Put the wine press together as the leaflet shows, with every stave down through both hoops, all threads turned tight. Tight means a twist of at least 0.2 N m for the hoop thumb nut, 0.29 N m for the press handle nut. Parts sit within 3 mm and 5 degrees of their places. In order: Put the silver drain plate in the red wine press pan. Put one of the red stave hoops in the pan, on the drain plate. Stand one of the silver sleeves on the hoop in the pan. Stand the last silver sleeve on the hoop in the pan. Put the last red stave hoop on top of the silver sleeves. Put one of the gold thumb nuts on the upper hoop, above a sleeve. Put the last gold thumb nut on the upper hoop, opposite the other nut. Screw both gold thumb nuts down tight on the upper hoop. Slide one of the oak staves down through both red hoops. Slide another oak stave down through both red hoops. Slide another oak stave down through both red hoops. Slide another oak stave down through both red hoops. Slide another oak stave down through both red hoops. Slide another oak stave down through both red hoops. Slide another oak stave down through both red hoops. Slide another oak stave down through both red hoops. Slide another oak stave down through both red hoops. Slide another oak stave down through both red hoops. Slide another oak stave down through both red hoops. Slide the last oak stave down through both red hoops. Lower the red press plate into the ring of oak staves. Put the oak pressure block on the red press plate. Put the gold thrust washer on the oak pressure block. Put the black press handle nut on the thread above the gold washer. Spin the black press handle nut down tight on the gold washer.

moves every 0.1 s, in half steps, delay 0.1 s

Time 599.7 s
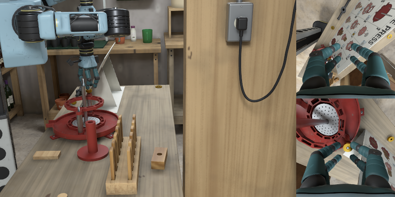C519 R433606610500600500439500579016t518483630i519516630m481516630r481484630e471534546 L425562674500600500579500561024t519520631i519480631m481480631r481520631e360525709

R554428424500466500500t500498501i500503501m500503501r500497501e512450400
R562434416500462500500
R565444411498460499500
R567460407498458499500i500503501
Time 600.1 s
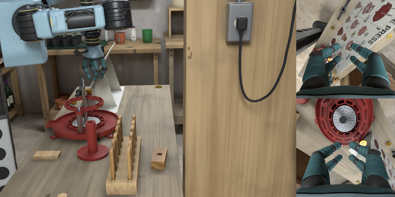C519 R444594596500600501423500564020t518482631i519518630m481518630r481482630e472526526 L425562673500600500579500561024t519520631i519480631m481480631r481520631e360524709

R566474404498456499500t500499500
R565486406498456499500
R563496406498456499500
R563500406498456499500
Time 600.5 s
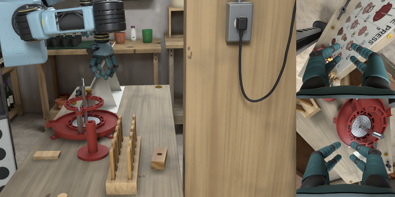C519 R455590580500600501409500541022t518481631i519519631m481519631r481481631e467527504 L425562673500600500579500561024t519520631i519480631m481480631r481520631e360524709

R562504403498456499500
R561504400498458499500
R560506396498458499500
R559504392498458499500
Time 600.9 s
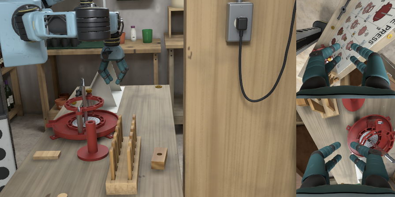C519 R466591563500600501401499516022t518481631i519519631m481519631r481481631e456530486 L425562673500600500579500561024t519520631i519480631m481480631r481520631e360524709

R560506390498460499500
R558504389498462499500
R554506394498466499500
R548504407499470497500
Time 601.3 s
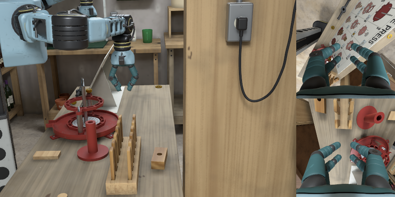C519 R477592543499600501400499492022t518481631i519519631m481519631r481481631e443532474 L425562673500600500579500561024t519520631i519480631m481480631r481520631e360524709

R535504430499478497500
R518500460
R505500485
hold
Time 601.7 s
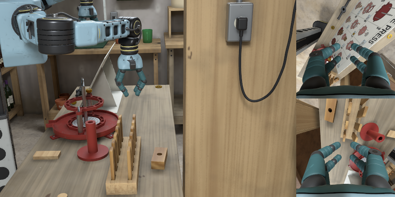C519 R482592534500600501402500482022t518481631i519519631m481519631r481481631e438533471 L425562673500600500579500561024t519520631i519480631m481480631r481520631e360524709

R497500501498500499500
hold
B496499495
B484498482
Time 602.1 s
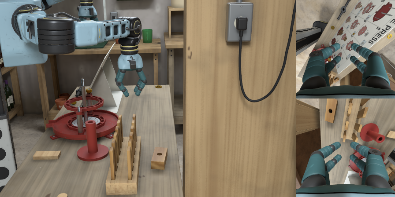C519 R481592534500600500402500483022t518481631i519519631m481519631r481481631e437533471 L426562673500600500580500560024t519520631i519480631m481480631r481520631e360524708

B468497465
R490496492 B456496452
B451496447
B454496451
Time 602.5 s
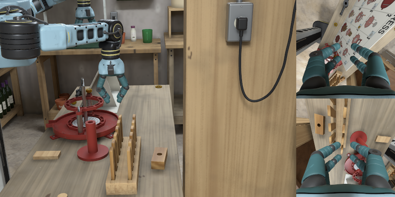C519 R459592512500600500400500495022t518481631i519519631m481519631r481481631e407533455 L421561657500600500587500550024t519520631i519480631m481480631r481520631e361524701

B465496462
B482498479
hold
hold
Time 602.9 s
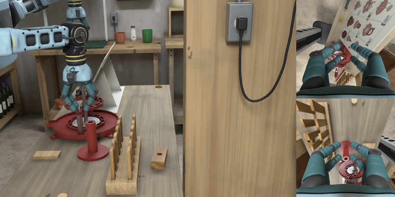C519 R445592501501600500400501503022t518481631i519519631m481519631r481481631e391533448 L418561648500600500590500543024t519520631i519480631m481480631r481520631e362524696

hold
hold
hold
hold
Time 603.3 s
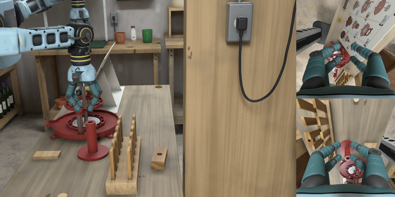C519 R446592501500600500400500502022t518481631i519519631m481519631r481481631e391533448 L419562648500600500590500543024t519520631i519480631m481480631r481520631e362524697

hold
hold
Re500512500 L493530508500490500500e489520502
L483560513500478500500
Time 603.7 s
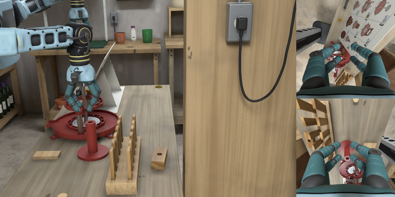C519 R446592501500600500400500502022t518481631i519519631m481519631r481481631e391533448 L419563649500600500589500545024t519520631i519480631m481480631r481520631e362525697

L476586521500466500500
L477596524500460500500
L479600524500458500500
L479596522500456500500
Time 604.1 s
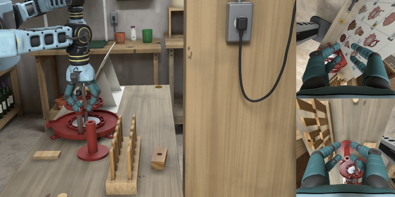C519 R446592501500600500400500502022t518481631i519519631m481519631r481481631e391534448 L415580653500600500577500564024t519520631i519480631m481480631r481520631e354531698

L478590520501456498500
L478584520501456498500
L474582519501456498500
L474582519500456500500
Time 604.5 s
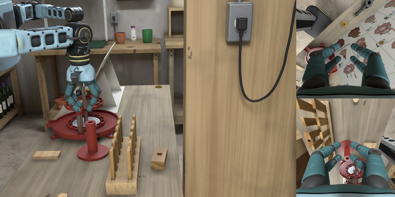C519 R446592501500600500400500502022t518481631i519519631m481519631r481481631e391534448 L412596656500600500557500582024t519520631i519480631m481480631r481520631e348535698

L473582516500458500500
L472584513500458500500
L469588515501456498500
L466592513501456498500
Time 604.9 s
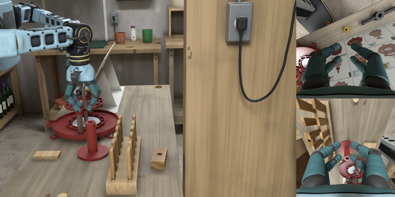C519 R446592501500600500400500502022t518481631i519519631m481519631r481481631e391534448 L407611659500600500533500595024t519520631i519480631m481480631r481520631e344537698

L463598515501456498500
L461604514500458500500
L466598511500468500500
L476586508500478500500
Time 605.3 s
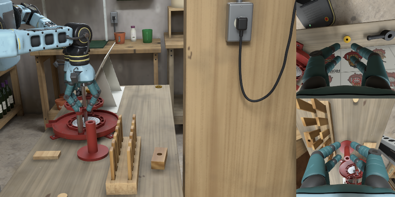C519 R446592501500600500400500502022t518481631i519519631m481519631r481481631e391534448 L401629662500600500508500600024t519520631i519480631m481480631r481520631e344539698

L486554504
L493524502
hold
hold
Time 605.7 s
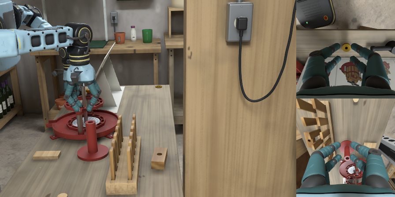C519 R446592501500600500400500502022t518481631i519519631m481519631r481481631e391534448 L400636662500600500503500600024t519520631i519480631m481480631r481520631e346541698

hold
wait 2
L501500498
hold
L499500497500498500500
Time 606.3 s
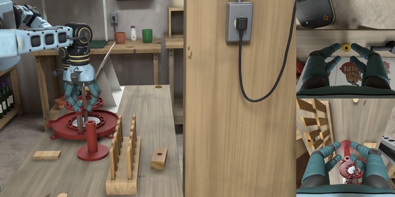C519 R446592501500600500400500502022t518481631i519519631m481519631r481481631e391534448 L400636662500600500503500600024t519520631i519480631m481480631r481520631e346541698

L498498499
hold
hold
hold
L499518504
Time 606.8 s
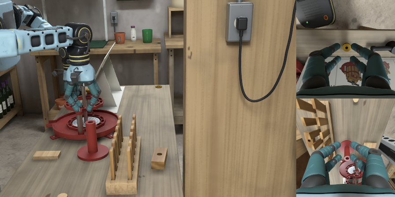C519 R446592501500600500400500502022t518481631i519519631m481519631r481481631e391534448 L400636662500600500502500600024t519520631i519480631m481480631r481520631e346541698

L500536506501502498500
L501546504e530508500
L499544502
L498528499
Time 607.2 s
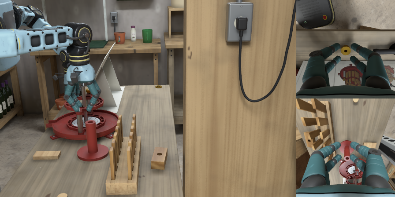C519 R446592501500600500400500502022t518481631i519519631m481519631r481481631e391534448 L400643663500600500503500600024t519520631i519480631m481480631r481520631e350542698

hold
L498502499
Lt500496500i500505500m500505500r500495500
hold
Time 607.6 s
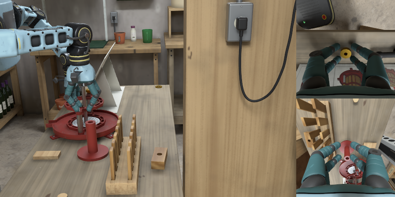C519 R446592501500600500400500502022t518481631i519519631m481519631r481481631e391534448 L400645663500600500503500600023t519519631i519480631m481481631r481519631e351543698

Li500505500m500505500r500495500
Lt500496500i500505500m500505500r500495500
Lt500496500i500505500m500505500r500495500
Lt500496500i500505500m500505500r500495500
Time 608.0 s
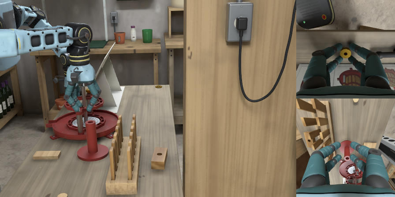C519 R446592501500600500400500502022t518481631i519519631m481519631r481481631e391534448 L400645663500600500503500600012t519514631i519486631m481487631r481513631e351543698

Lt500496500i500505500m500505500r500495500
Lt500496500i500505500m500505500r500495500
Lt500496500i500505500m500505500r500494500
Lt500496501i500506500m500503500
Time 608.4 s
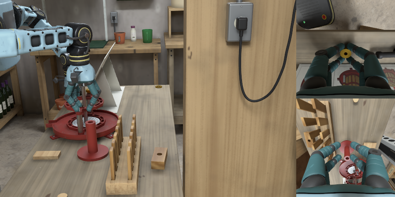C519 R446592501500600500400500502022t518481631i519519631m481519631r481481631e391534448 L400645663500600500503500600003t519510631i519491632m481491631r481509632e351543698

Lt500499499i500504498m500503498r500496498
Lt500496497i500509495m500509495r500491495
Lt500492495i500514492m500515492r500485492
Lt500491496i500515492m500516492r500484492
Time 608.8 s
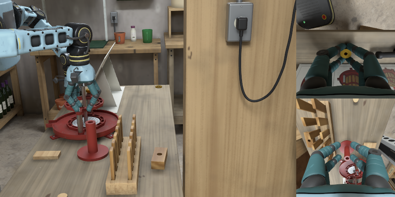C519 R446592501500600500400500502022t518481631i519519631m481519631r481481631e391534448 L400645663500600500503500600000t519508630i519495630m481494630r481506631e351543698

Lt499492497i500514493
Lr500485492
hold
hold
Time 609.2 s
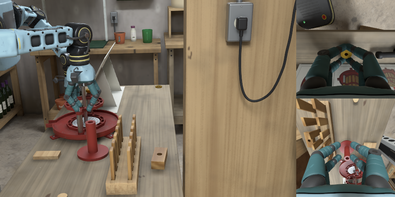C519 R446592501500600500400500502022t518481631i519519631m481519631r481481631e391534448 L400645663500600500503500600000t519505629i519499628m481494630r481506631e351543698

L498482499t500498499i500505498m500510496r500489495
L500464494500498500500
L510444478500490500500
L522430461500482500500t499497499i500507497m500511495
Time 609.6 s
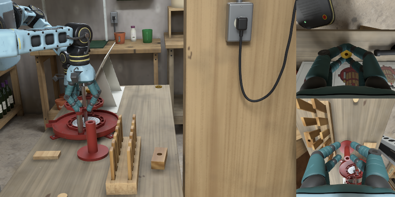C519 R446592501500600500400500502022t518481631i519519631m481519631r481481631e391534448 L401640662501600500501500600000t519505629i519498629m481494630r481506631e349541698

L534418446500476500500t499495498i500508496m500513494r500486493
L543410439500472500500i500510495m500514493r500485492
L545404433500468500500t499494497i500510494m500515492r500484491
L545402431499466502500r500484492
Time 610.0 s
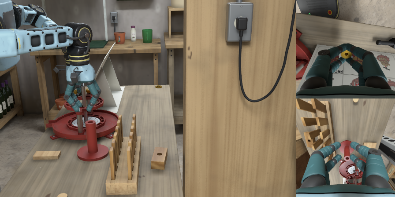C519 R446592501500600500400500502022t518481631i519519631m481519631r481481631e391534448 L408625651501600501485500599000t519505629i519499629m481495630r481506631e354540698

L542402428498466499500
L537404424498464499500e575480486
L533408418500462500500
L529410413499460502500
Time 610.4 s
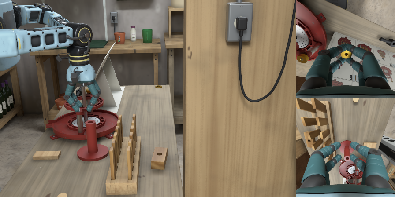C519 R446592501500600500400500502022t518481631i519519631m481519631r481481631e391534448 L415607638501600501463500593000t519505629i519499628m481495630r481506631e367537696

L527414406497458501500
L524420402498456499500
L521424399498454499500
L519428398500454500500e597466437
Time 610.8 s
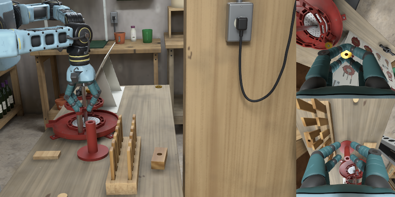C519 R446592501500600500400500502022t518481631i519519631m481519631r481481631e391534448 L420593621501600501440500580000t519505629i519499628m481495630r481506631e384533689

L517428398498456499500e588462431
L515430397498456499500e582460425
L515430397498456499500e573458420
L514436395498456499500
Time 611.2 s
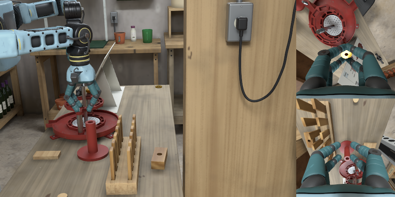C519 R446592501500600500400500502022t518481631i519519631m481519631r481481631e391534448 L423580603500600501420500560000t519505629i519499628m481495630r481506631e399526675

L514456388498458499500
L513484384498458499500
R497498501 L513524390498460499500
L509560401498462499500
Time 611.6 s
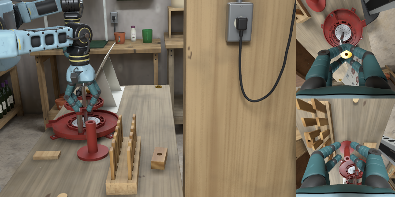C519 R446592501500600500400500502022t518481631i519519631m481519631r481481631e391535448 L426576582500600501407499538000t519505629i519499628m481495630r481506631e410522657

L507586415496464499500
L504598423497464497500
L504604429497466497500e521544429
L503604431499468497500e516542425
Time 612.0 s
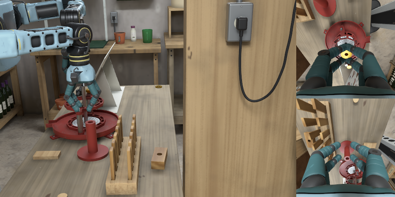C519 R446592501500600500400500502022t518481631i519519631m481519631r481481631e391534448 L427592568499600501401499516000t519505629i519499628m481495630r481506631e416529642

L505594444499476497500e511542438
L503578461497482497500
L502548482
hold
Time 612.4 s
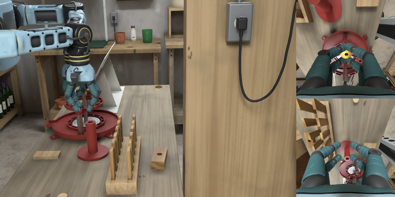C519 R446592501500600500400500502022t518481631i519519631m481519631r481481631e391534448 L428607559500600501400500503000t519505629i519499628m481495630r481506631e417536633

hold
hold
hold
hold
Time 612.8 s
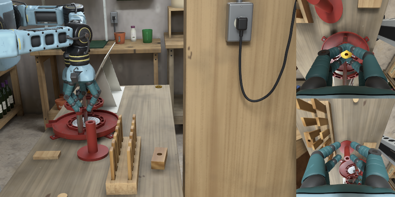C519 R446592501500600500400500502022t518481631i519519631m481519631r481481631e391534448 L428607559500600500400500503000t519505629i519499628m481495630r481506631e417536633

hold
hold
L497500503
hold
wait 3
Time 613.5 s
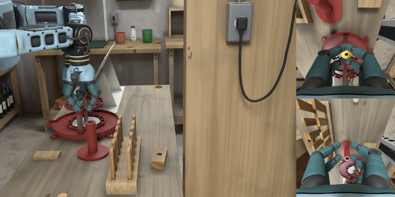C519 R446592501500600500400500502022t518481631i519519631m481519631r481481631e391534448 L428608559501600500400501503000t519505629i519499628m481495630r481506631e417536633

hold
hold
L501506503
L503514503
L503520503
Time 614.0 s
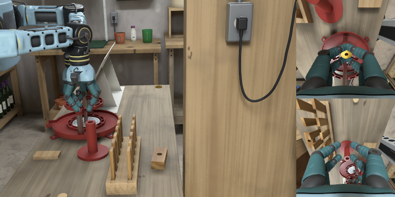C519 R446592501500600500400500502022t518481631i519519631m481519631r481481631e391534448 L429609559500600500400500503000t519505629i519499628m481495630r481506631e417537633

L501520503500500500500
hold
hold
hold
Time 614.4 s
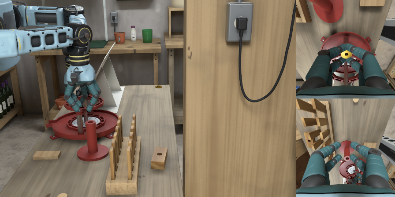C519 R446592501500600500400500502022t518481631i519519631m481519631r481481631e391534448 L429611560500600500400500503000t519505629i519499628m481495630r481506631e417538633

hold
hold
L498512499499500502500
L498524499
L498522499
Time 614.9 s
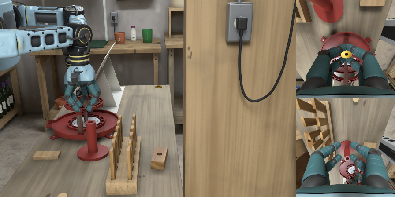C519 R446592501500600500400500502022t518481631i519519631m481519631r481481631e391534448 L429613559500600500400500503000t519505629i519499628m481495630r481506631e417539633

hold
L496502499m500514493
hold
hold
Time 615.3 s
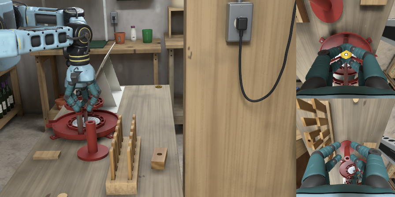C519 R446592501500600500400500502022t518481631i519519631m481519631r481481631e391534448 L429615560499600500400499503000t519504629i519498628m481498629r481504630e417540632

L498500499500544500500
L498500499500586500500e501494498
L498500499498618499500
L498500499498626499500
